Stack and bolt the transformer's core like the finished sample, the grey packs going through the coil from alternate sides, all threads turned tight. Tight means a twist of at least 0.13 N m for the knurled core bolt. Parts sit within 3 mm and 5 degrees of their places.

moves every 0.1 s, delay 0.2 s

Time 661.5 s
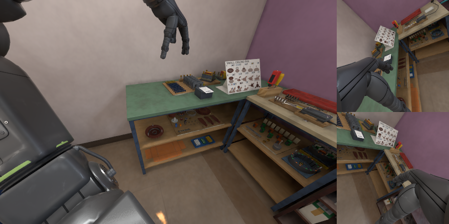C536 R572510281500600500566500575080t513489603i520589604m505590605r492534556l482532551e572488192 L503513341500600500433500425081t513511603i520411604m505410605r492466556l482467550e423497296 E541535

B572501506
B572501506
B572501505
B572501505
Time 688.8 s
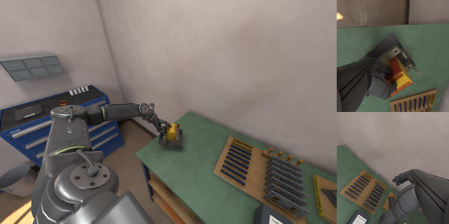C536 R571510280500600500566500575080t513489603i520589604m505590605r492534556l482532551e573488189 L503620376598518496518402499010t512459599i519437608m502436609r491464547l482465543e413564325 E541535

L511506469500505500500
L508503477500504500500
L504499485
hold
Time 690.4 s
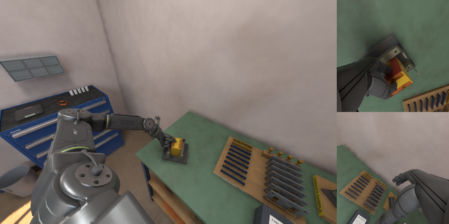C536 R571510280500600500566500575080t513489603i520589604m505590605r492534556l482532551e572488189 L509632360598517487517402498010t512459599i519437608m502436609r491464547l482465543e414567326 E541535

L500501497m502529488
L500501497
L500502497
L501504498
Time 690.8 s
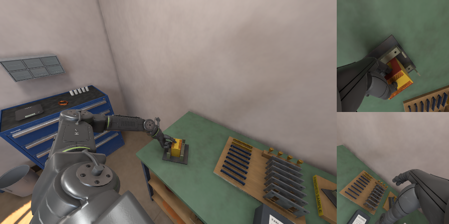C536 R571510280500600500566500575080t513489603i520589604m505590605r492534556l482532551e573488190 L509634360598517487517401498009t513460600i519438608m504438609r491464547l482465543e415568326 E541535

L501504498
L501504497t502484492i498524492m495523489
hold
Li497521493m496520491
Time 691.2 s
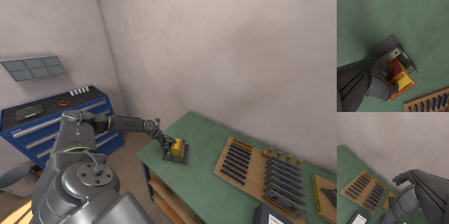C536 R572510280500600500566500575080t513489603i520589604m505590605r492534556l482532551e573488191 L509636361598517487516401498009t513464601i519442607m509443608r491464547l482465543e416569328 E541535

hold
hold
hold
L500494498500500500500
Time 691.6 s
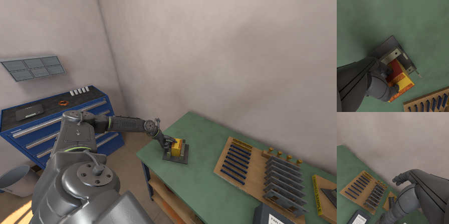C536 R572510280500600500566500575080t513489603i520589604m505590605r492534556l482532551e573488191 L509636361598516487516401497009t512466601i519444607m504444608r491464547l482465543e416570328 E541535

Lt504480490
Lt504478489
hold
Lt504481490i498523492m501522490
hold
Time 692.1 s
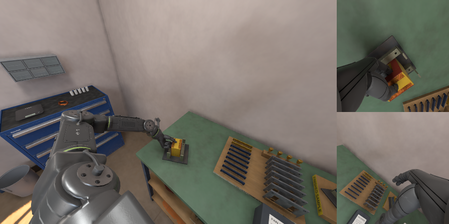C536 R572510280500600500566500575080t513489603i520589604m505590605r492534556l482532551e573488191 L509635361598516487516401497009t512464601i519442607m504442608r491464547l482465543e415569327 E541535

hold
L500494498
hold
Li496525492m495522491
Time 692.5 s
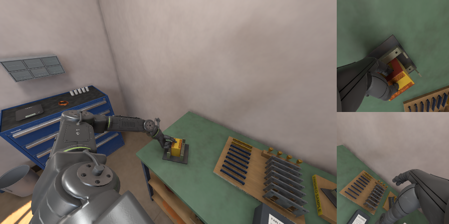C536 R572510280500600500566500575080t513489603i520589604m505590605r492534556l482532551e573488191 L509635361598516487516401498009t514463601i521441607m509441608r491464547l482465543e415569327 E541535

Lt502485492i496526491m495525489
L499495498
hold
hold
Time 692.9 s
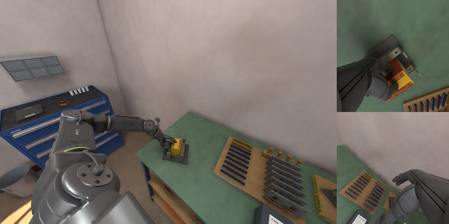C536 R571510280500600500566500575080t513489603i520589604m505590605r492534556l482532551e573488190 L509635361598517487516401498009t514462600i521440608m510441608r491464547l482465543e415569327 E541535

hold
L499494497500500500500
hold
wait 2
L500498497t500491496i497516496m496516495
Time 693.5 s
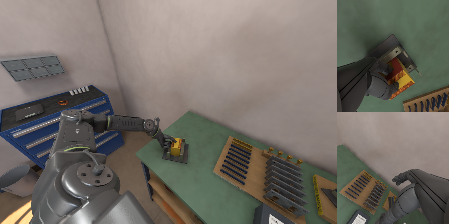C536 R571510280500600500566500575080t513489603i520589604m505590605r492534556l482532551e573488190 L509635361598517487517401498009t515462600i522440608m510441609r491464547l482465543e415569327 E541535

Lt500498499i499503499m499503499
Lt500501500i500499500m500499500
Lt500502500i500499500m501499499
Lt500503500i499500499m501500499
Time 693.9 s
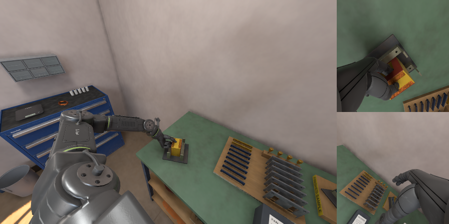C536 R571510280500600500566500575080t513489603i520589604m505590605r492534556l482532551e573488190 L509635361598516487516401498010t515462601i522439608m509439609r491464547l482465543e415569327 E541535

Lt500503500i499500499m500500499
Lt499510502i498497498m498497498r500501502l500501502
Lt498512503i498500498m497500497r500501503l500501503
Lt498512504i498502499m496502498r500502506l500502505
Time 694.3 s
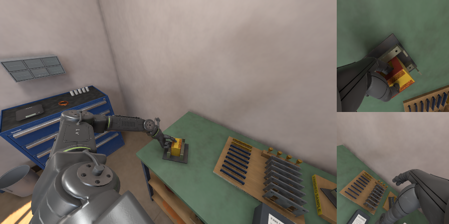C536 R572510280500600500566500575080t513489603i520589604m505590605r492534556l482532551e573488191 L509635361598516487516401498016t515465600i522436607m511436608r491464547l482465543e415569328 E541535

L500500498t499508502i499504500m497504499l500501503
L498502499t499505501i500504500m498504500r500500503l500500503
L494506500501500501500m499504499r500500502l501500501
L488508501t500502500i500503499m499503499l501500501
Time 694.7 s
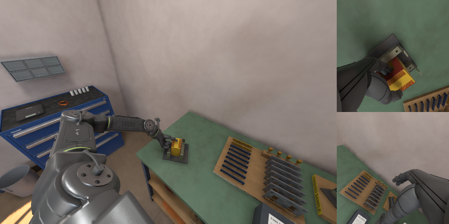C536 R571510281500600500566500575080t513489603i520589604m505590605r492534556l482532551e573488191 L509635361598516487516401498028t513478604i520437606m506437606r491466553l481467547e415569328 E541535

L484506503i500501500r500500502l501500501
L481502504l500500501
L481500504r500500501l500500501
L481499504
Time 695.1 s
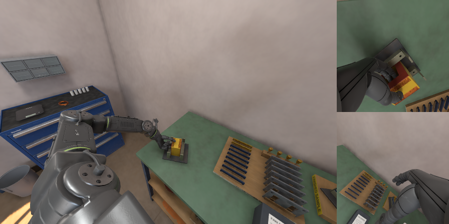C536 R571510281500600500566500575080t513489603i520589604m505590605r492534556l482532551e573488191 L505638362598517487517402497027t513481604i520440605m505441605r491466555l482467549e414569327 E541535

L483499503
L485499503
hold
hold
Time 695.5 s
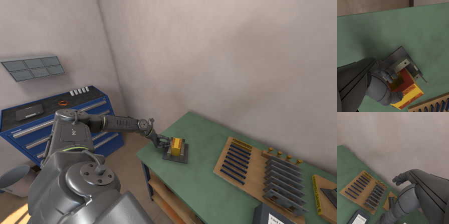C536 R572510281500600500566500575080t513489603i520589604m505590605r492534556l482532551e573488191 L499638364598517487517402497028t513481604i520440605m505441605r491466555l482467549e412567326 E541535

hold
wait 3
L499498497
hold
L499498497
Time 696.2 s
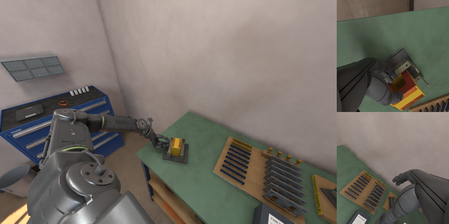C536 R572510281500600500566500575080t513489603i520589604m505590605r492534556l482532551e573488191 L497638365598517487517402497028t513481604i520440605m505441605r491466555l482467549e411566325 E541535

hold
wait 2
E492502
E468508
E435516
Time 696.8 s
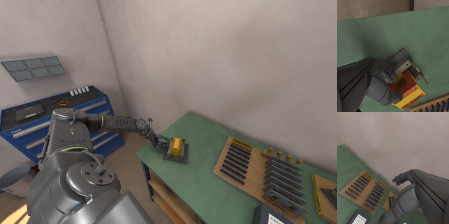C536 R572510281500600500566500575080t513489603i520589604m505590605r492534556l482532551e573488191 L497637364598517487517402497028t513481604i520440605m505441605r491466555l482467549e411566325 E541535

E402525
E381530
E378530
E395526
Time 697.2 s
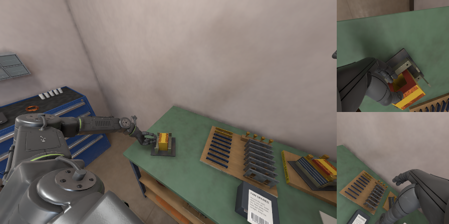C539 R560509295500600500550500587080t513489603i520589604m505590605r492534556l482532551e579487208 L469636361598517508517402501028t513481604i520440605m505441605r491466555l482467549e393565306 E529538

E428518
hold
hold
hold
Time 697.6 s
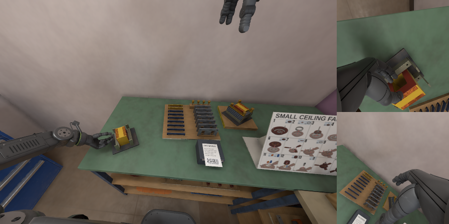C545 R524506317500600500506500600080t513489603i520589604m505590605r492534556l482532551e580485248 L414634336585517550515402509028t513481604i520440605m505441605r491466555l482467549e370563253 E503545

hold
hold
hold
Rt500501500i500497501m500499500l500501499 L501491499i500502500
Rt500506501i500491501m500493500 L501483499t500496500i500506500m500504500
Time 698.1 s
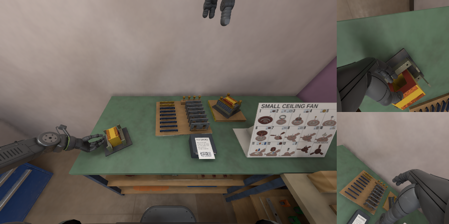C546 R519506318500600500500500600080t513489603i520589604m505590605r492534556l482532551e579484252 L408634332582517555515402509028t513481604i520440605m505441605r491466555l482467549e370562246 E500546

Rt500511501i500486501m500488500 L501471500501501501500
Rt500515501i500488500m500488500 L502464502501503503500t500496500i500505500m500504500
Rt500513500i500490500m500488500 L502466508503507507500t500497500m500504500
Rt500512500i500489500m500488500 L503473513504511511500t500499500m500501500
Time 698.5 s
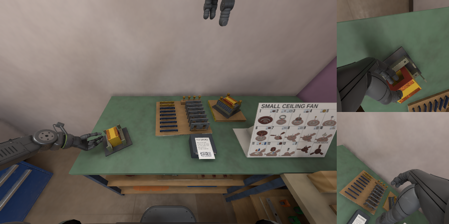C546 R519506318500600500500500600069t513498604i520577606m505581605r492534556l482533550e579484252 L408628332582518555515402509020t513477604i520445605m505444605r491466555l482467549e369560245 E500546

Rt500513500i500489500m500488500 L503479518506514514500t501490497i499506498m500504498r500500499l501500499
Rt500513500i500489500m500488500 L505481520507515516500t500499500i500501500m501500500r500501500l501501501
Rt500511500i500488500m500488500 L507483521507516516500t500492498i499505499m500504499r500500499l501500500
Rt500510500i500494500m500488500 L509482522507516516500t499504502i500497501m500499502r500500501l500500501
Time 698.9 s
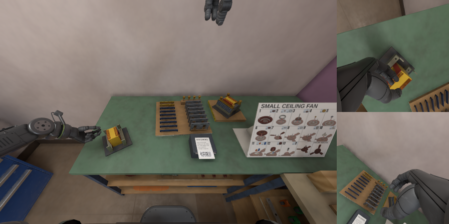C546 R519506319500600500500500600039t513513605i520564606m505566605r492534556l482533550e579484253 L409619336585526545528404502010t513472603i520450605m505448604r491466555l482467549e369559245 E500546

Rt500503500i500494500m500495500 L510482523507515516500t500497499i500501499m500502499r501500500
Rt500504500m500496500 L512482523507515516500t500504502i501496501m500499501r500500501
Rt500503499i500496499m500498499 L514483524508515516500t500502501
Rt501513496i499492498m500492497r500500498l500500498 L516483524508516516500i500498501
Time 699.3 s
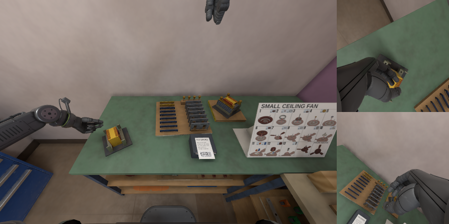C546 R519506318500600500500500600019t513523605i520555606m505554605r492534556l482533550e579484252 L411614343586539532545411487009t513471603i520450605m505449604r492466555l482467550e370562251 E500546

Rt500502499i500498499m500498499r500500499l500499500 L518484525508515516500m500499500
Rt501508498i500496499m500496499r500500498l500500499 L520484525508515516500
Rt499495502i501504501m500504502r500500501l500500501 L521485525508515516500
L523486525508515516500
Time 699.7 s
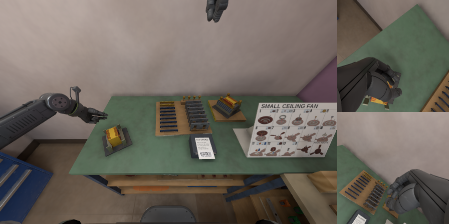C546 R519506318500600500500500600006t513530603i519549604m505550604r492534555l482532549e579484252 L416609351583553520556423470014t513474605i520448606m505448605r491466556l482467550e373565260 E500546

Rm500503501 L524487526507515516500e517501534
L525488526507515516500
L526490527507515517500
L527492527508515517500e521496532
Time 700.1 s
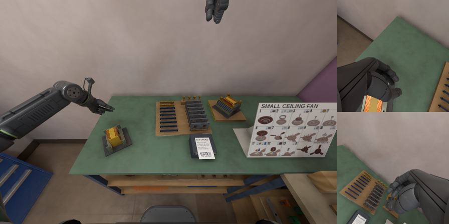C546 R519506318500600500500500600013t512527604i520552605m505552605r492534555l482533550e579484252 L423605360574566511562437453014t513474605i520448606m505447605r491466556l482467550e378567271 E500546

L527494527508515517500e523493533
L527496526507515517500e525492533
L528498526507515517500e526493531
L528500526507515517500e528496530
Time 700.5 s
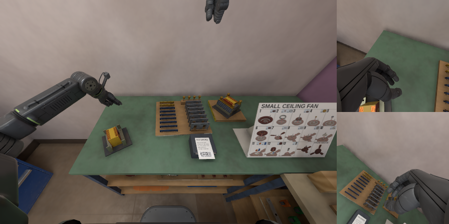C546 R519506318500600500500500600013t512526604i520553605m505552605r492534555l482533550e579484252 L432603369562579505563454437014t513474605i520448606m505447605r491466556l482467550e385566282 E500546

L527502526506514518500
L526505526506514518500
L525508525505514518500
L525510524505514518500
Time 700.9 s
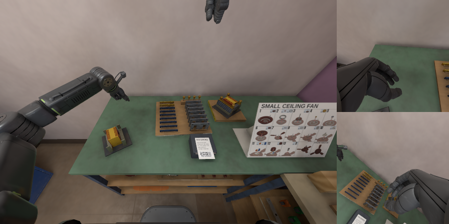C546 R519506318500600500500500600013t512526604i520553605m505552605r492534555l482533550e579484252 L440604378545589501558472424014t513474605i520448606m505447605r491466556l482467550e394564292 E500546

L523512523504514517500
L521514521503513517500
L517514517503511515500
L514513514502509512500
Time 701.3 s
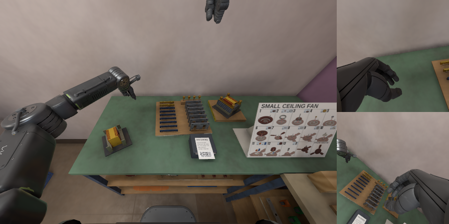C546 R519506318500600500500500600013t512526604i520553605m505552605r492534555l482533550e579484252 L447608387526597500549487414014t513474605i520448606m505447605r491466556l482467550e405564301 E500546

L510510510502507509500
L507507507501505506500
L504503503501503504500
hold
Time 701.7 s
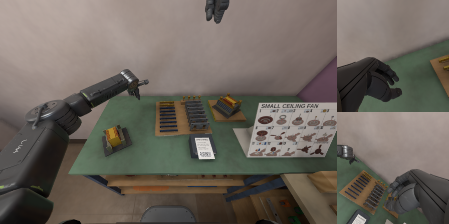C546 R519506318500600500500500600013t512526604i520553605m505552605r492534555l482533550e579484252 L451612392512599500541495409014t513474605i520448606m505447605r491466556l482467550e414565305 E500546

hold
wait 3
R501499498 L499500499
R501499497
hold
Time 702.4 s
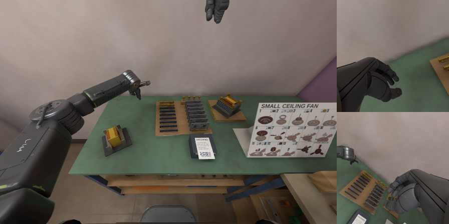C546 R519506318500600500500500600013t512526604i520553605m505552605r492534555l482533550e579484252 L452613393509600500539497408014t513474605i520448606m505447605r491466556l482467550e416565306 E500546

L500499498
hold
R500500499
hold
B501496496
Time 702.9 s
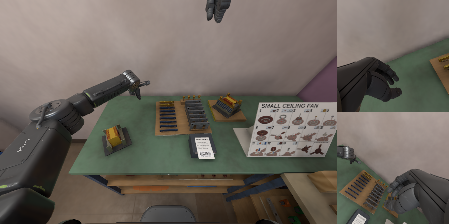C546 R519506318500600500500500600013t512526604i520553605m505552605r492534555l482533550e579484251 L452613393509600500539497408014t513474605i520448606m505447605r491466556l482467550e416565306 E500546

B503486486
B506471471
B508457457
B509447448
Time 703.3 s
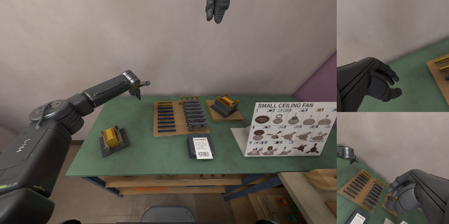C546 R519506318501600500500500600013t512526604i520553605m505552605r492534555l482533550e581484252 L452613393510600500539496408014t513474605i520448606m505447605r491466556l482467550e418565306 E500546

B510443443
B510444444
B508450450
B506461461
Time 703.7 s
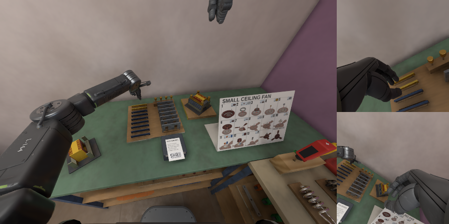C546 R520506318499600500500500600013t512526604i520553605m505552605r492534555l482533550e575484252 L452613392509600500539497408014t513474605i520448606m505447605r491466556l482467550e411565303 E500546

B504476476
hold
hold
hold
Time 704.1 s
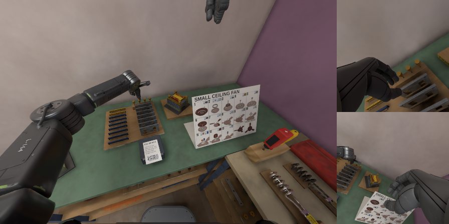C546 R519506318500600500500500600014t512526604i520553605m505552605r492534555l482533550e578484254 L452613394509600500539497408014t513474605i520448606m505447605r491466556l482467550e416565308 E500546

hold
hold
hold
hold
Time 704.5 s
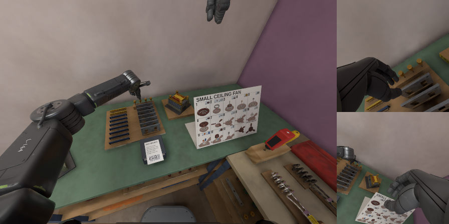C546 R520506318500600500500500600014t512526604i520553605m505552605r492534555l482533550e582485253 L453613394510600500539496408014t513474605i520448606m505447605r491466556l482467550e419565307 E500546

hold
hold
hold
hold
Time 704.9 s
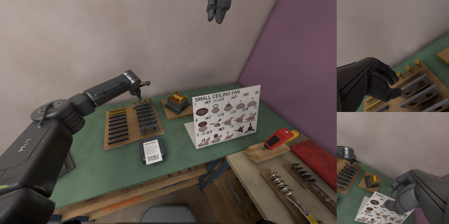C546 R520506318500600500500500600014t512526604i520553605m505552605r492534555l482533550e580485253 L452613394509600500539497408014t513474605i520448606m505447605r491466556l482467550e418565308 E500546

hold
L503506502500501501500
L503512504500502502500
L504522507500503504500
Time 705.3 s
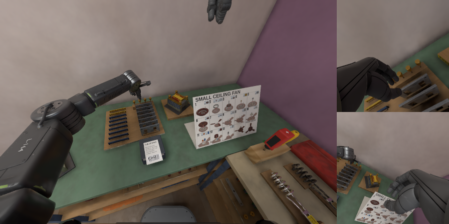C546 R520506318500600500500500600014t512526604i520553605m505552605r492534555l482533550e581485253 L453613393509600500539497408014t513474605i520448606m505447605r491466556l482467550e418565307 E500546

L505528510501503505500
L507533512501504506500
L507534512501504506500
L506532509501504505500
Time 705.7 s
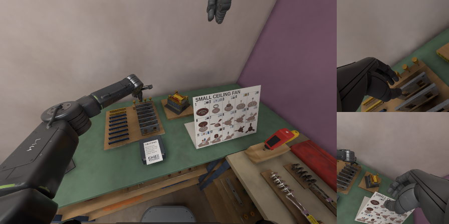C546 R520506318500600500500500600014t512526604i520553605m505552605r492534555l482533550e581485253 L454620396505600500536499407014t513474605i520448606m505447605r491466556l482467550e422568308 E500546

L505528507
L503523504
L502518502500501501500
L501514501
